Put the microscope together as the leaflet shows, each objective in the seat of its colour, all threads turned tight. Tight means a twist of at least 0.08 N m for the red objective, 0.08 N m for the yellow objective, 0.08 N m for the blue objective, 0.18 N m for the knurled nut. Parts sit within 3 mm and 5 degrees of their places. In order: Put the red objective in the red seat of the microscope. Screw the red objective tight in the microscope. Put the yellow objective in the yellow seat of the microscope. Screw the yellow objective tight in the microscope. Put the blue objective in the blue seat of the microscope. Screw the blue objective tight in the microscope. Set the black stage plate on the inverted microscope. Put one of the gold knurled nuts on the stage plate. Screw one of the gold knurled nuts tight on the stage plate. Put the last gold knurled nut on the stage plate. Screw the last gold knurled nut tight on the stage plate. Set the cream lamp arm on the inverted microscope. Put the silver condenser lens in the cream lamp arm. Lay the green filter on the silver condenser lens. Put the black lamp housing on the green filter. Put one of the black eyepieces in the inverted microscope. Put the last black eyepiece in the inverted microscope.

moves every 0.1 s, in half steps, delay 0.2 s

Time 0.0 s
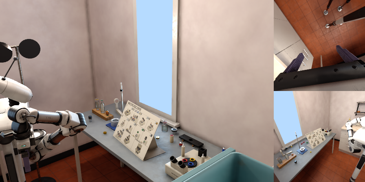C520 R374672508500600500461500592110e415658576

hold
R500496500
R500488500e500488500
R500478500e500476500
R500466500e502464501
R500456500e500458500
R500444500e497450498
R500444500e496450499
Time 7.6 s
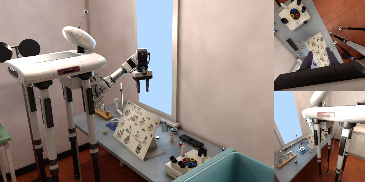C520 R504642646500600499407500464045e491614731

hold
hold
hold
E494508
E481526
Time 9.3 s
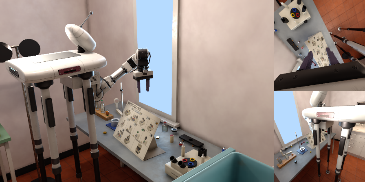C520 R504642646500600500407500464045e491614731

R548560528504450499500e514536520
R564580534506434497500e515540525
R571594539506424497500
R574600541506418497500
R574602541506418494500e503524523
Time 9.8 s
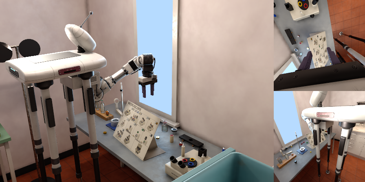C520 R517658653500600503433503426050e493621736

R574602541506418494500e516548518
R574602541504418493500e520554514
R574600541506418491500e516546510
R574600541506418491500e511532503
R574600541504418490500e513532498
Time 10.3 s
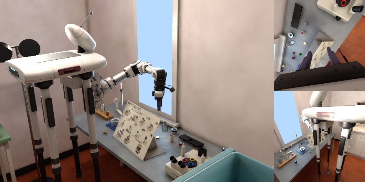C520 R535684663501600509498509400050e496631740

R574600541505418489500
R574600541505418489500
R571602539505418486500
R571604539505418486500
R566606536504420484500
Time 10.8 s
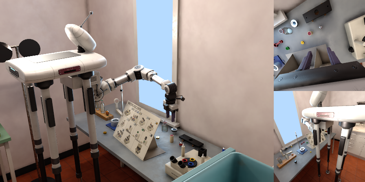C520 R554709673501599514565510425050e500640738

R557608530504424484500
R546608525504430484500
R531596517503444489500
R520578511501460490500
R510550504500478494500
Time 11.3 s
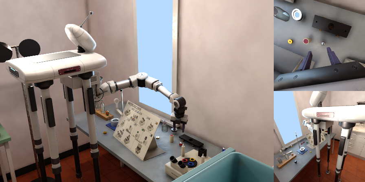C520 R567736680502598519597502477050e505654732

R504528501500490497500
R501512499
hold
hold
hold
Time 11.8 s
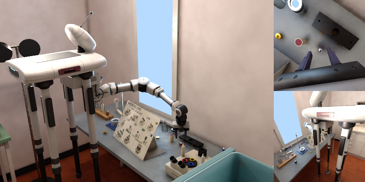C520 R568744681502598520599500488050e506658730

hold
R500504500
R500512497
R500524497
R500534494500500500483
R500544494
R500546494500502500500
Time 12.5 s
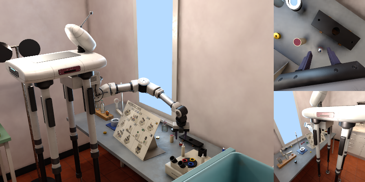C520 R568746681502598520599500488050e506661729

R500540497
R500530497
R500518500
R500512500
hold
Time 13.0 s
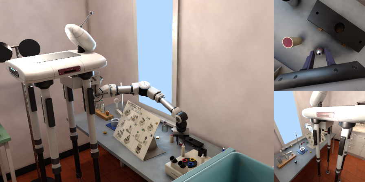C520 R568756679503598520599500487033e507666727

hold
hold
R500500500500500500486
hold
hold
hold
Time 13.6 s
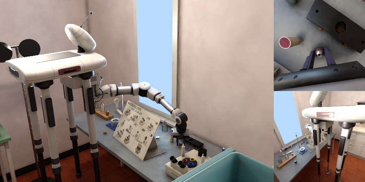C520 R568757680503598520599500487032e507666727

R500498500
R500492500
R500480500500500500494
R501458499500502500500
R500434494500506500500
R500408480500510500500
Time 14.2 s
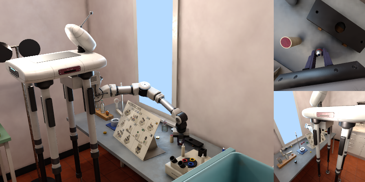C520 R568753679503598520599500487024e506664728

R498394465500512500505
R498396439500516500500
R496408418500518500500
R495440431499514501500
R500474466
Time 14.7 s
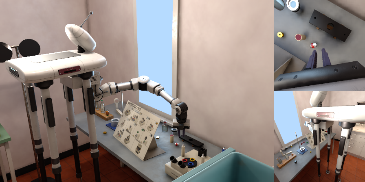C520 R568732671505598519597499477018e507651724

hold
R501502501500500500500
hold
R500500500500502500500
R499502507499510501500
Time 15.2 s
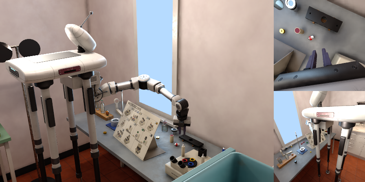C520 R568726664505598518596500472019e507650721

R496506513497524506521
R490514524496550510500
R486522531495574514500
R482532541493596516500
R481538543490608516500
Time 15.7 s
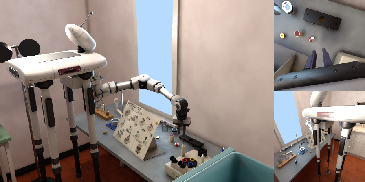C520 R566728667505599515587503450036e506652728

R482544541489612514500
R485548538489608511500
R488550530492590509500
R489548523493568504500
R493538513494542503500
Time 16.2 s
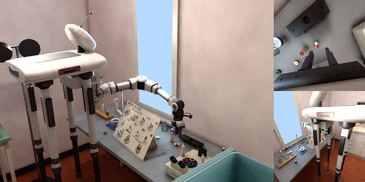C520 R562738677502600503514503401040e502659741

R497526509499520501500
hold
hold
hold
R500506500
